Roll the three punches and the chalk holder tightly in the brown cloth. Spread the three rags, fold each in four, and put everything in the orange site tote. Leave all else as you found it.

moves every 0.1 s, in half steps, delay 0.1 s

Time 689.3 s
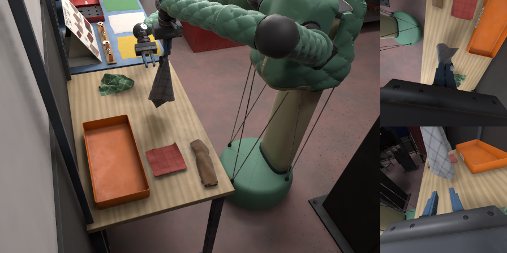C546 R461754597528538412405500469028e518731749 L485697541500600499405500469003e565616447

hold
hold
hold
hold
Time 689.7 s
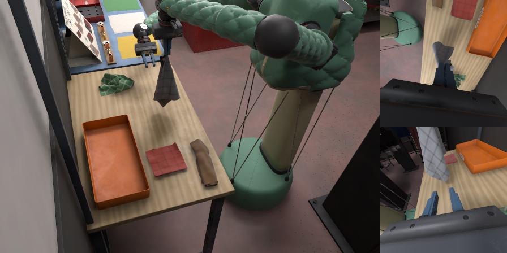C546 R461754597528538412405500469028e518731749 L484697541500600499405500469003e565616447

hold
hold
L501498499
hold
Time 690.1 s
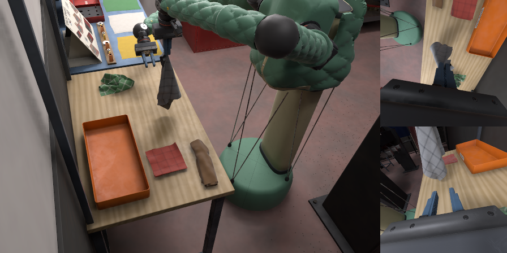C546 R461754597528538412405500469028e518731749 L484697541500600499405500469003e565616447

L503498497
hold
hold
hold
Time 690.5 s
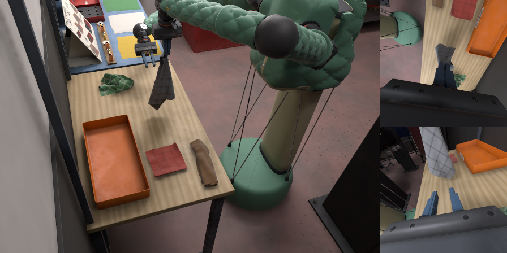C546 R461754597528538412405500469028e518731749 L484697541500600499405500469003e565616447

hold
hold
hold
hold
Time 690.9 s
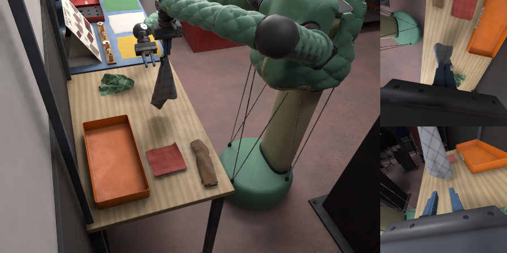C546 R461754597528538412405500469028e518731749 L484697541500600499405500469003e565616447

hold
hold
hold
hold
